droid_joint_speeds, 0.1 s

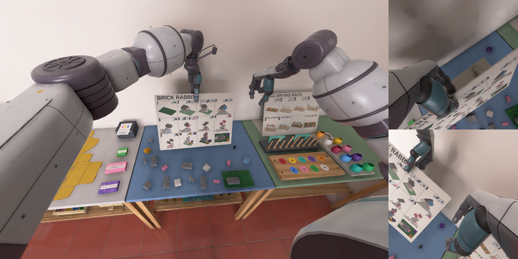R joints 35 67 7 120 64 -89 24, 593 -479 391, 0 0 -100, 100 1 0, 24, tips 21 27 153, 22 89 155, 9 54 92. L joints 111 -7 -88 49 91 -93 42, 747 -236 350, -58 14 -80, -78 19 60, 0, tips 21 -49 152, 30 -67 153, 5 -65 154. Torso joints 515. Base. Camera 168 -27 712, 69 -23 -69, -32 -95 0

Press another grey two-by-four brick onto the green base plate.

[-0.01, 0.00, 0.02, 0.01, 0.00, 0.00, 0.01, 0.80, 0.000, 0.000, 0.000, 0.000, 0.000, 0.000, 0.000, 0.000, 0.000, -0.14, 0.02, -0.02, 0.05, -0.10, 0.09, 0.02, 1.00, 0.000, 0.000, 0.000, 0.000, 0.000, 0.000, 0.000, 0.000, 0.000, 0.001, 0.000, 0.000, 0.00]
